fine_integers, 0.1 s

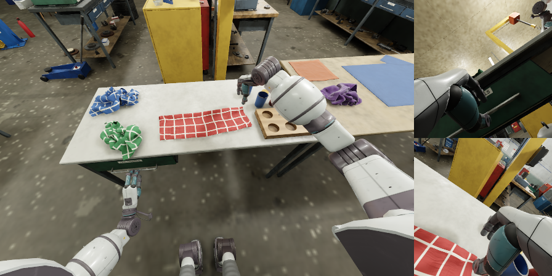R 800 -269 905, 0 -1 -100, 100 1 0, 61, tips 21 17 153, 30 99 154, 6 99 154. L 470 364 668, 96 2 -27, -27 1 -96, 30, tips 21 -33 154, 30 -83 155, 6 -83 154. Base. Camera 179 -7 1443, 55 -5 -84, -9 -100 0
80019,-26865,90484,22073,22280,-73,6068,2127,1748,15317,2976,9856,15445,561,9856,15417,47040,36409,66835,-14102,14030,-10461,3019,2090,-3258,15364,2969,-8285,15462,572,-8348,15412,0,0,0

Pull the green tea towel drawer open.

80046,-26872,90451,22073,22282,-72,6067,2148,1686,15306,2990,9853,15456,552,9890,15457,48443,36379,66433,-14112,14038,-10456,2987,2127,-3330,15332,2964,-8264,15471,574,-8393,15441,5,3,0
